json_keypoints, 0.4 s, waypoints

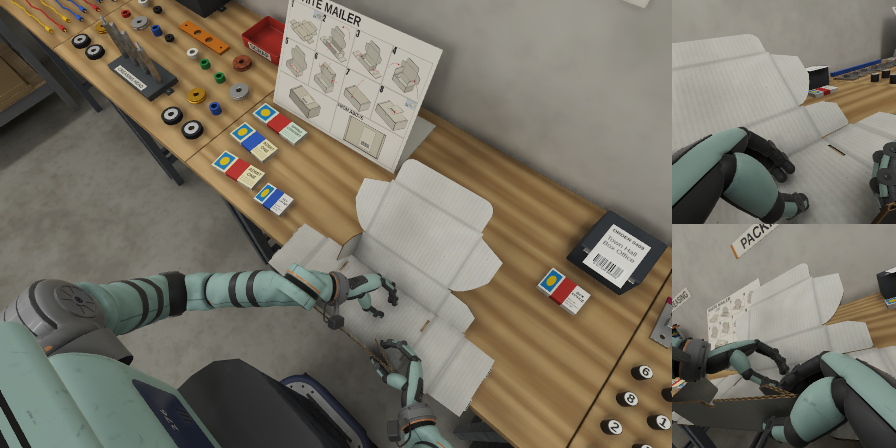R 352 -56 885, -7 94 -34, 100 7 0, 20, tips 12 23 104, 18 55 105, 3 56 105. L 431 -2 868, 6 -58 -82, -99 5 -11, 23, tips 13 -21 105, 18 -57 105, 4 -57 105. Base. Camera 238 -137 1678, 29 38 -88, 69 -72 -8
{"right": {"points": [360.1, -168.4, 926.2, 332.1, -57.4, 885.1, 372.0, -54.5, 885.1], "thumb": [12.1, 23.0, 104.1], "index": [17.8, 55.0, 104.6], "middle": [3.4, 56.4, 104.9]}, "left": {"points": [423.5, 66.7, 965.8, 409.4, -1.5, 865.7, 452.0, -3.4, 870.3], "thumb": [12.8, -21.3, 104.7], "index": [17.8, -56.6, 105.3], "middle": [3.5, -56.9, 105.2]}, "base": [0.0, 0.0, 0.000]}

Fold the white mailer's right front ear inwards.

{"right": {"points": [361.7, -166.8, 925.6, 343.6, -55.1, 884.6, 363.6, -53.7, 884.5], "thumb": [14.0, 36.4, 100.8], "index": [16.8, 46.2, 102.4], "middle": [3.6, 49.1, 103.5]}, "left": {"points": [425.3, 66.0, 954.1, 407.5, -1.6, 854.0, 452.6, -3.7, 857.6], "thumb": [13.0, -21.4, 104.7], "index": [17.8, -56.8, 105.4], "middle": [0.5, -61.6, 109.1]}, "base": [0.1, 0.0, 0.000]}
